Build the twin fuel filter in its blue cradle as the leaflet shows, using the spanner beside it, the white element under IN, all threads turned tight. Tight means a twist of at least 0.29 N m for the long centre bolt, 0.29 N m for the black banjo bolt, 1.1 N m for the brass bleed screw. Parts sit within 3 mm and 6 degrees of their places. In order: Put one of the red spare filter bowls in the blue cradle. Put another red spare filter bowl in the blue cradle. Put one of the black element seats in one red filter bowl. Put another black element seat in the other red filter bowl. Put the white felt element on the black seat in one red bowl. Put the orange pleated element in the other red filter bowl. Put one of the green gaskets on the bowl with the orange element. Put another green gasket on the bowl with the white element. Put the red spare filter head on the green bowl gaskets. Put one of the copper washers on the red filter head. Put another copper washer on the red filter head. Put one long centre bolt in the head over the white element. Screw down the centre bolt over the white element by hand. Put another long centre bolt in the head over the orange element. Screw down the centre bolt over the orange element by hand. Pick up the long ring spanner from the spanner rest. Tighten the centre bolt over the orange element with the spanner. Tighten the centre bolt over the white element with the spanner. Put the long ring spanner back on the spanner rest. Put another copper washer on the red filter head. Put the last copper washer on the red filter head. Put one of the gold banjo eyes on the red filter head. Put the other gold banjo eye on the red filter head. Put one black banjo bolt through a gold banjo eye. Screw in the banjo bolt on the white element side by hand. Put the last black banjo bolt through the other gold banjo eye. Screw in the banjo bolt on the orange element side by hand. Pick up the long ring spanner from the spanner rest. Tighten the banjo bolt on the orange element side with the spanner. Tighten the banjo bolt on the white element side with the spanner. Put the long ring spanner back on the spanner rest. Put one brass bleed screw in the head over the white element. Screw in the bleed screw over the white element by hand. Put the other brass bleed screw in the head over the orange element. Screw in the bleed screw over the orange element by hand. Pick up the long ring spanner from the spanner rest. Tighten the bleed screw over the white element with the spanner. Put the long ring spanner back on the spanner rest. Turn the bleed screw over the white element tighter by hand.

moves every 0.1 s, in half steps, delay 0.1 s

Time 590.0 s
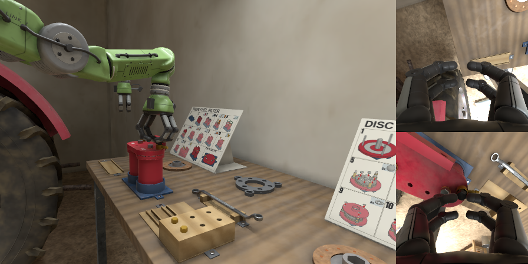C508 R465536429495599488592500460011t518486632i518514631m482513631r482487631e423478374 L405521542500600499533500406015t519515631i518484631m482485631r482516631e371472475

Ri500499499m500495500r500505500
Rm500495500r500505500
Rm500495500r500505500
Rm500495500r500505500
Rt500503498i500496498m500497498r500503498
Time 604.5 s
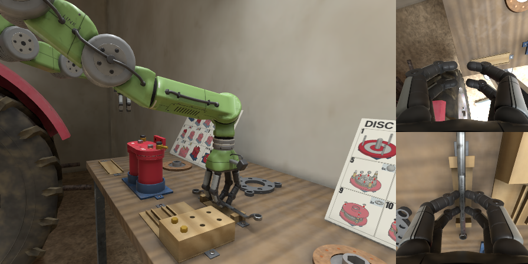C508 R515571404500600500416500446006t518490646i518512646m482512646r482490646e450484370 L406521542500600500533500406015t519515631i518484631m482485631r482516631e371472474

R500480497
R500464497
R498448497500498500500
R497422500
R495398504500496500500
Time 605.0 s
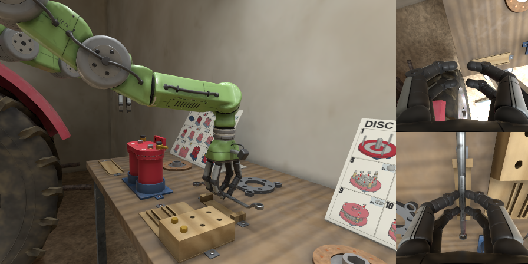C508 R516561404500600500416500445006t518490646i518512646m482512646r482490646e447485368 L406521542500600499533500406015t519515631i518484631m482485631r482516631e371472475

R491388512500488503500
R484390522501476504500
R474400539501458504500
R465416556500440507500
R459438568502428509500
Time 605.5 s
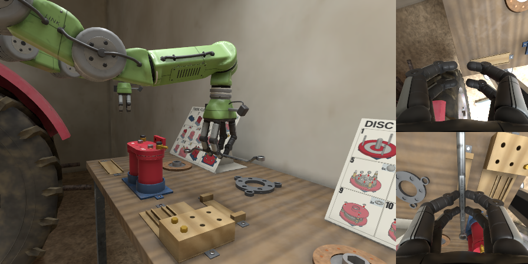C508 R510534412498600501436499423006t518490645i518512646m482511646r482490646e446479371 L406521542500600500533500406015t519515631i518484631m482485631r482516631e371472475

R456458575504424509500
R457486569504428509500
R465502556505440506500
R477508530504464505500
hold
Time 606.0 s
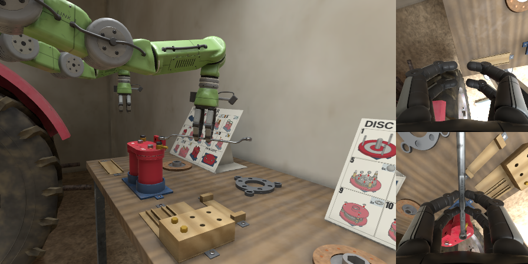C508 R501531428491600500486499401006t518490645i518512646m482511646r482490646e446474379 L406521542500600499533500406015t519515631i518484631m482485631r482516631e371472474

hold
R499496496502500499500
hold
R499500498
R498506501501498502500
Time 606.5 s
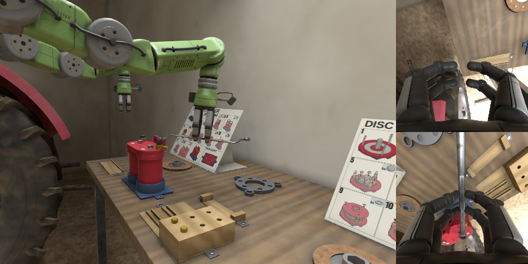C508 R501531428492600501487500401006t518490645i518512646m482511646r482490646e446474379 L406521542500600500533500406015t519515631i518484631m482485631r482516631e371472474

R500510503501496502500
R500510500
R499506498
R495502496502500499500
R492500496
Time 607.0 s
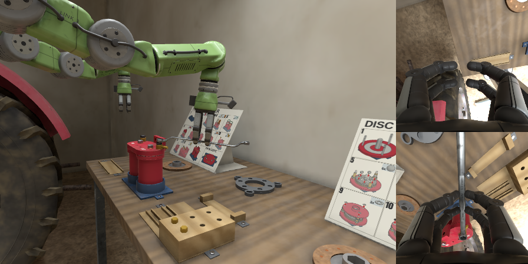C508 R501533429491600502489501401006t518490645i518512646m482511646r482490646e446474380 L406521542500600499533500406015t519515631i518484631m482485631r482516631e371472474

R490498497
R492496499
R492492499500500493500
R490488497499500488500
R490484497498500487500
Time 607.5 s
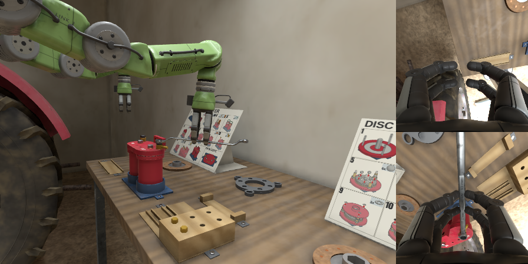C508 R500532429497600501489501401006t519490645i518512646m482511646r482490646e443476379 L406521542500600499533500406015t519515631i518484631m482485631r482516631e371472474

R492482499498500487500
R494486499500500490500
R497494500501500494500
R500500497500500500500
R502502496500500503500
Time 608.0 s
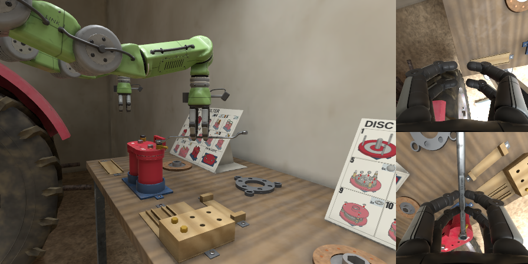C508 R500530429503600501489501401006t519490645i518512646m482512646r482490646e440477378 L406521542500600500533500406015t519515631i518484631m482485631r482516631e371472475

R500502497
R496500498500500503500
R498500497
R499502496
R499502496501500502500
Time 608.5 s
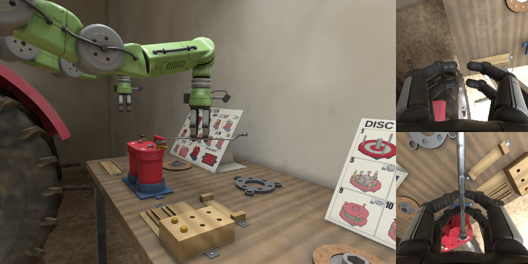C508 R500531429500600500489500401006t518490645i518512646m482511646r482490646e441477378 L406521542500600499533500406015t519515631i518484631m482485631r482516631e371472475

R499498498
Rt500526485i500461472r500538474
hold
R498496494500504500500
R494496479500516500500
R491498462500530500500
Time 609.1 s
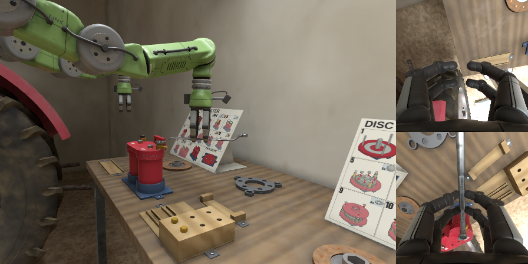C508 R500531429500600500487500401005t518490646i518511646m482512646r482490646e441477378 L406521542500600499533500406015t519515631i518484631m482485631r482516631e371472475

R488500454501538502500
R484498455501540502500
R481498454500538500500
R478498457500538500500
R476498461498538501500
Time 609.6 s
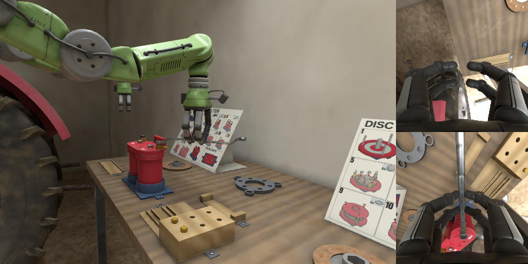C508 R496531418500600501455501411005t518490646i518511646m482511646r482489646e435483370 L406521542500600499533500406015t519515631i518484631m482485631r482516631e371472475

R473500460498540501500
R470498463498538501500
R466498465500538500500
R466498468500538500500
R463500470500538503500
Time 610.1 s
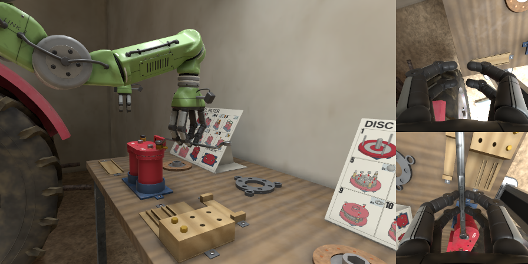C508 R489531408501600501427502432005t519489646i518511645m482511646r482490646e427488363 L406521542500600499533500406015t519515631i518484631m482485631r482516631e371472475

R460498473500538503500
R458498474498538501500
R456498478500538500500
R456498481501538502500t500527484i500462474
R454500485500536503500
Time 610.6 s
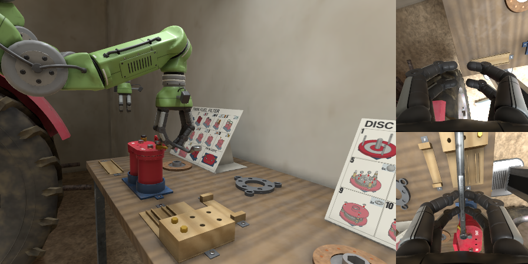C508 R480531402501600501408502461006t518489646i518511645m482511646r482489646e418491357 L406521542500600499533500406015t519515631i518484631m482485631r482516631e371472475

R452500489500536503500
R450498490500536503500
R451498494501534502500e474502485
R466498498500522500500e483498490
Re496496498
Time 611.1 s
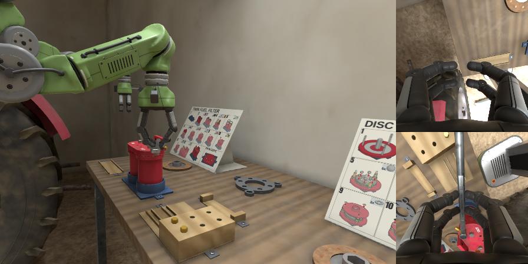C508 R469531399501600501400501492006t519489646i518511645m482511646r482489646e411492352 L406521542500600500533500406015t519515631i518484631m482485631r482516631e371472475

R490500500
hold
R493498500500498503500
R504500499502490503500
R516500498504484502500
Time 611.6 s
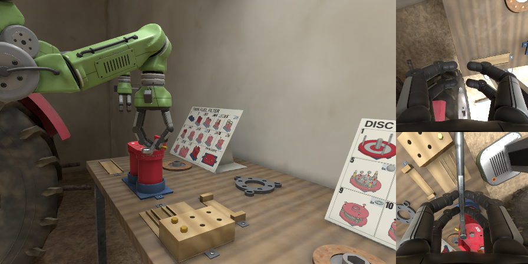C508 R470531399501600501400501491006t518489646i518511645m482511646r482489646e411492352 L406521542500600500533500406015t519515631i518484631m482485631r482516631e371472474

R514498499506486501500
hold
R503498498506498501500
R501496494506498501500
R499496496506498501500
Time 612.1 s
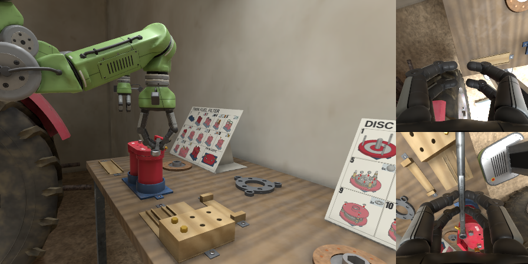C508 R471531399499600506401500485006t519489646i518511645m482511646r482489646e412492352 L406521542500600500533500406015t519515631i518484631m482485631r482516631e371472475

R499496498504498499500
R500492500506500501500
R500490497506500501500
R499492496
hold
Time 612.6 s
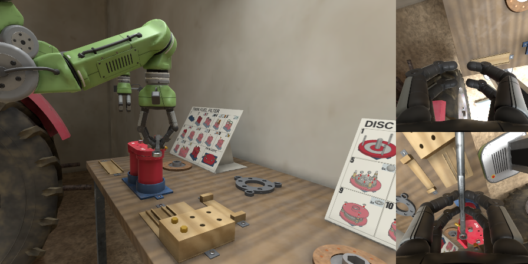C508 R472530399499600509401501485006t519489646i518511645m482511646r482489646e412493352 L406521542500600499533500406015t519515631i518484631m482485631r482516631e371472475

hold
hold
R468496527500512500500
R436492555500522500500
R421490569500526500500
R421490569500526500500
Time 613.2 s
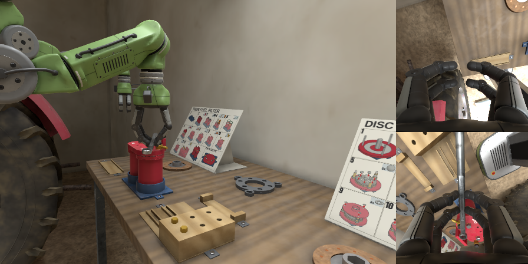C508 R463529407500600509400501495006t519489646i518511645m482511646r482489646e409494352 L406521542500600500533500406015t519515631i518484631m482485631r482516631e371472475

R423490567500526500500
R425492566501526502500
R428496561501524502500
R435500556503522500500e496498521 Le501502502
R444512549503520500500
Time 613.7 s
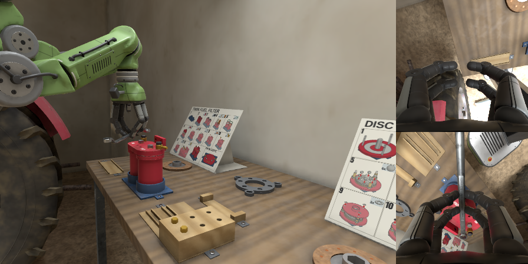C508 R444528425503600508402501518006t519489646i518511645m482511646r482489646e408495358 L406521542500600500533500406015t519515631i518484631m482485631r482516631e371472475

R454520539501516502500
R473516520501508502500
hold
hold
hold
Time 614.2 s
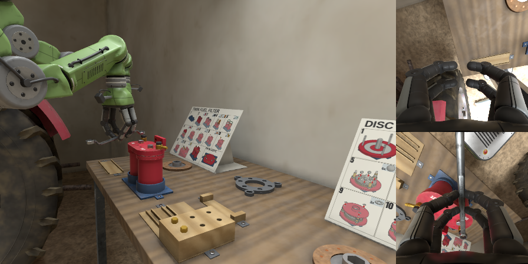C508 R436531432503600508404501527006t518489646i518511645m482511646r482489646e407496360 L406521542500600499533500406015t519515631i518484631m482485631r482516631e371472475

hold
hold
R500498497
hold
hold
hold
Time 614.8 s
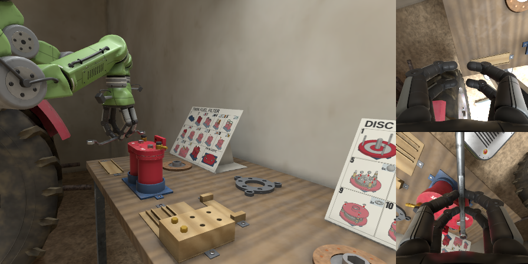C508 R437531432503600509404501527006t518489646i518511645m482511646r482489646e407496360 L406521542500600499533500406015t519515631i518484631m482485631r482516631e371472475

R500506497502504499500
R500512497502508499500
R499512498
R499506498
R500502500
R501500502
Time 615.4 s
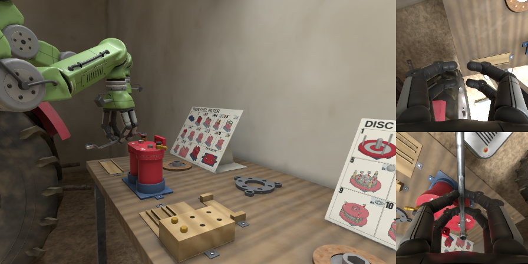C508 R437533432504600509405501530006t518489646i518511645m482511646r482489646e407497359 L406521542500600499533500406015t519515631i518484631m482485631r482516631e371472475

R502500503
R501498504
R501492504494500502500
R502486503490500503500
R502482503486500505500i500463475m500462474r500539473
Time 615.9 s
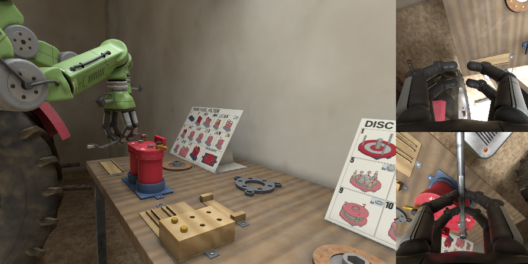C508 R437533433503600505405501530006t519489646i518511645m482511646r482489646e408496362 L406521542500600500533500406015t519515631i518484631m482485631r482516631e371472475

R501482502486500505500
R500486500491500504500
R498492497496500501500
R498496494
R497502492502500499500
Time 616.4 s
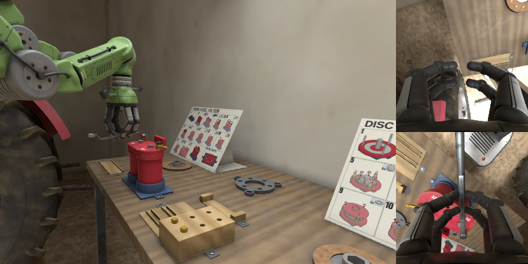C508 R437530433500600498405501530006t518489646i518511645m482511646r482489646e409492366 L406521542500600499533500406015t519515631i518484631m482485631r482516631e371472475

R499504496504500499500
hold
R499500496
R499500496502500499500
hold
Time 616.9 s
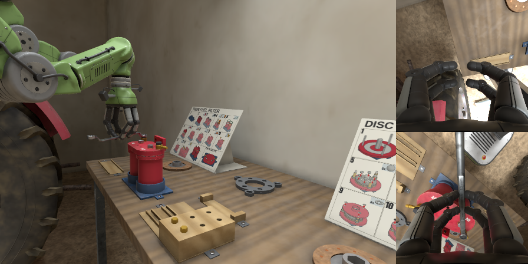C508 R437531433501600500405501530006t518489646i518511645m482511646r482489646e409493365 L406521542500600500533500406015t519515631i518484631m482485631r482516631e371472475

hold
hold
R482498503500516500500
R464498509500532500500e494500505
R458498514500538500500e490500507
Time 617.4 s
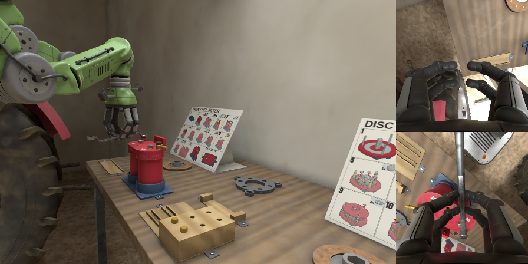C508 R435531434501600500407501538006t518489646i518511645m482511646r482489646e408494365 L406521542500600499533500406015t519515631i518484631m482485631r482516631e371472475

R460500517501538502500e494498512
R461500521501538502500e494498515
R462496523502538499500e493496518
R466496525502538499500
R468498527501538502500
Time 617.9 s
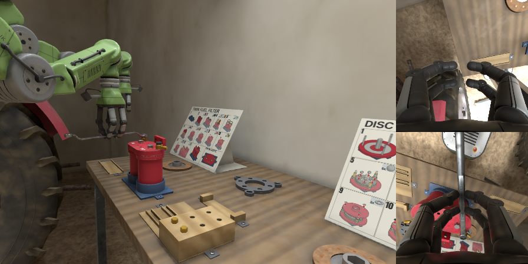C508 R425531440502600500426501567006t518489646i518511645m482511646r482489646e406493369 L406521542500600500533500406015t519515631i518484631m482485631r482516631e371472475

R470498530501538502500
R472498533501538502500
R474496535501540502500
R478496537501540502500
R480498537500538500500
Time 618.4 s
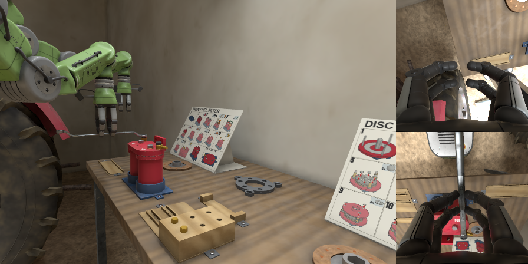C508 R418531449501600500453501589006t518489646i518511645m482511646r482489646e406493378 L406521542500600500533500406015t519515631i518484631m482485631r482516631e371472475

R481498539502538499500
R485496541503538500500
R488496541503536500500
R492496543503536500500
R495496544503536500500
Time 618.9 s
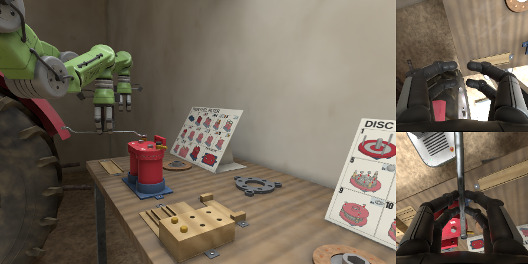C508 R414532460502600499485501599006t518489646i518511645m482511646r482489646e405490387 L406521542500600500533500406015t519515631i518484631m482485631r482516631e371472475

R498496544501536502500
R501496542502534499500
R502496529502522499500
R502496513503508500500t500528483i500464476m500462475
hold
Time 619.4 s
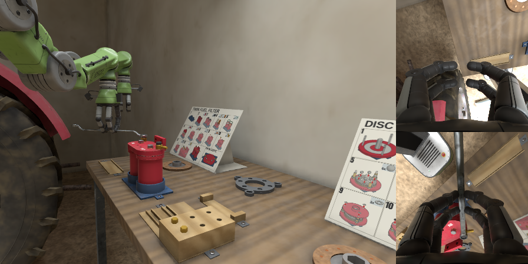C508 R414532469501600498511502599006t518489646i518510645m482511646r482489646e406486395 L406521542500600500533500406015t519515631i518484631m482485631r482516631e371472475

hold
R502496513502510499500
R505498524502518499500
R506496521503514500500
R503496510
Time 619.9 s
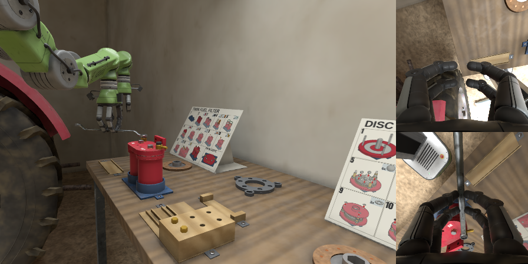C508 R414532471501600499519501598006t518488646i518510645m482511646r482489646e406485397 L406521542500600500533500406015t519515631i518484631m482485631r482516631e371472475

hold
hold
R498498491500490497500
R494498479501484494500
R496498481501488494500
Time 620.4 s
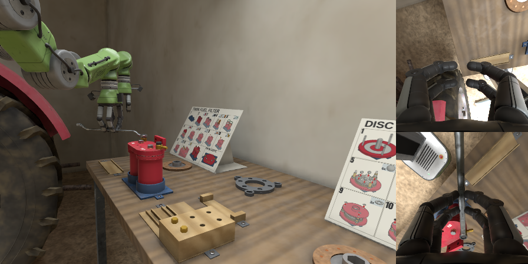C508 R414532470503600499515500599006t518489646i518511645m482511646r482489646e405486395 L406521542500600499533500406015t519515631i518484631m482485631r482516631e371472475

R499496488499494496500
R498494494499498496500
R496496495499498496500
R499496496501498494500
R499496496501500494500
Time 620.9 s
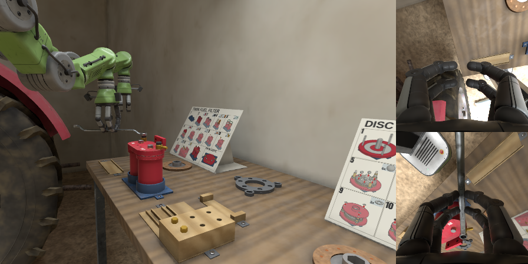C508 R414531469507600499512500599006t518489646i518511645m482511646r482489646e404487394 L406521542500600500533500406015t519515631i518484631m482485631r482516631e371472474

R499492496499500496500
R498490497499500496500
hold
hold
hold
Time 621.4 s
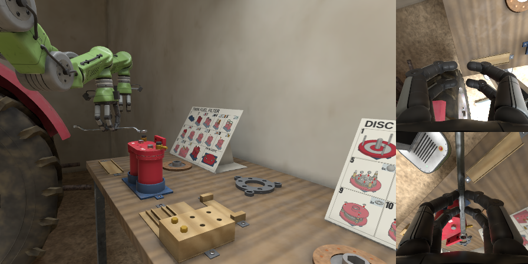C508 R414530469510600499513500599006t518489646i518511645m482511646r482489646e403487395 L406521542500600499533500406015t519515631i518484631m482485631r482516631e371472474

R532482476497480500500
R565470457497460502500
R583476443495448504500
R589490439495444504500
R592500439495442504500
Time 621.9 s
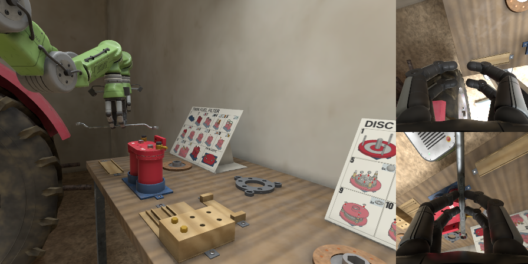C508 R429526459508600499479502598006t518489646i518511645m482511646r482489646e409488387 L406521542500600499533500406015t519515631i518484631m482485631r482516631e371472474

R590502440495442504500
R590504440496442501500
R589504441496442501500
R587504440497442502500
R589504439497442502500
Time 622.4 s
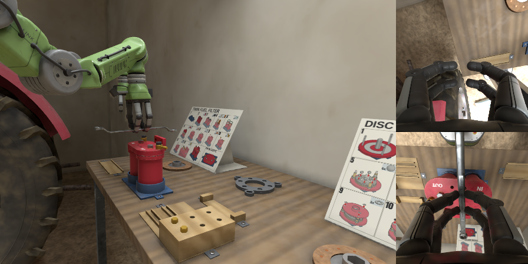C508 R453527444505600500432504573006t518489646i518511645m482511646r482489646e417489378 L406521542500600499533499406015t519515631i518484631m482485631r482516631e371472475

R591506437497442502500
R590504440497442502500
R589504441498442501500
R589504441498442501500
R587504440498442501500
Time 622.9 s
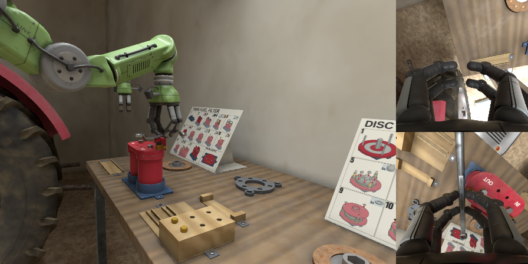C508 R477529429502600500404502529006t518489646i518511645m482511646r482489646e426487372 L406521542500600499533500406015t519515631i518484631m482485631r482516631e371472475

R587502440500442500500
R587502440501442502500
R589504441501444502500
R584512442500446500500
R579520446500448500500
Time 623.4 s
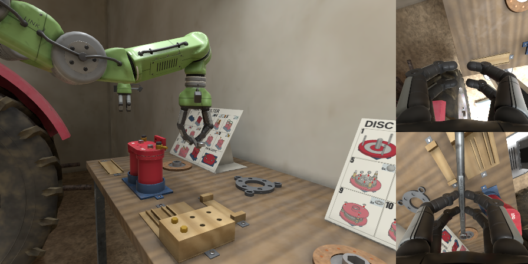C508 R500532414500600501403500478006t518489646i518511645m482511646r482489646e437482369 L406521542500600500533500406015t519515631i518484631m482485631r482516631e371472475

R570534453500454500500
R559546459500462500500
R542560469502472499500
R529566478502480499500
R515570486502488499500
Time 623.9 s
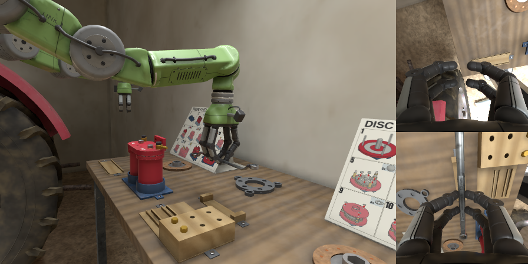C508 R514545404498600501415498448006t518489646i518511645m482511646r482489646e447481368 L406521542500600500533500406015t519515631i518484631m482485631r482516631e371472474

R507568492500494497500
R499570498
R496568501
R496568501502500499500
R497564500
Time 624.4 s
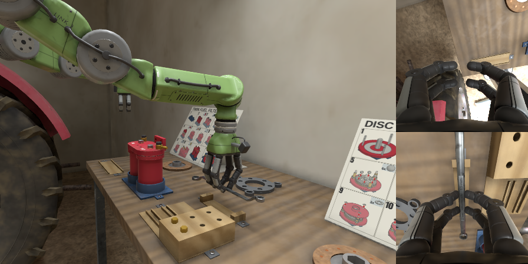C508 R515564403498600500416499445006t518489646i518511645m482511646r482489646e450482369 L406521542500600500533500406015t519515631i518484631m482485631r482516631e371472474

R497546500
R496524501
R496510501
R496508501
hold
